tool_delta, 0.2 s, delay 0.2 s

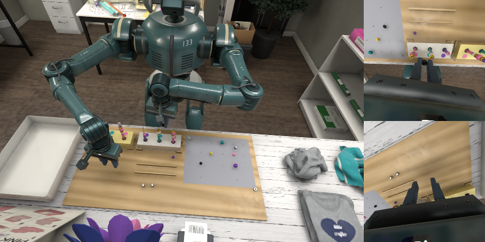R -246 703 366, 0 100 0, -97 0 23, 32. L -54 657 524, 1 100 1, -97 0 25, 14. Base. Camera 1647, 3 77 64, 100 -3 0

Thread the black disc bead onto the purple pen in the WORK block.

R505504503500501500500 L508583507499501498495 B500500500
